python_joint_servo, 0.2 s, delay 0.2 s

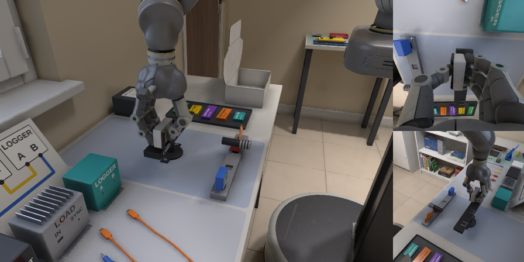R joints -46 52 2 80 -19 53 27, 513 480 127, 6 1 -100, 98 17 6, 17, tips 0 -21 176, 30 19 178, 0 19 178, -30 19 178. Torso joints 803. Base. Camera 144 963 477, 43 -75 -50, -87 -49 -1
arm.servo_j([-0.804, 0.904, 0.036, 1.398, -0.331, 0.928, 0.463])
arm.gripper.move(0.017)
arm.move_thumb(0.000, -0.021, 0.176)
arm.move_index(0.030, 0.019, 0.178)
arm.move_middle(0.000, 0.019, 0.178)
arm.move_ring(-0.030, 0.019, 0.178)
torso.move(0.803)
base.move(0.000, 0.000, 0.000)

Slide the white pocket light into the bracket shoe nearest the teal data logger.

arm.servo_j([-0.793, 0.931, 0.035, 1.353, -0.335, 0.941, 0.446])
arm.gripper.move(0.002)
arm.move_thumb(0.000, -0.007, 0.170)
arm.move_index(0.030, 0.010, 0.175)
arm.move_middle(0.000, 0.010, 0.175)
arm.move_ring(-0.030, 0.010, 0.175)
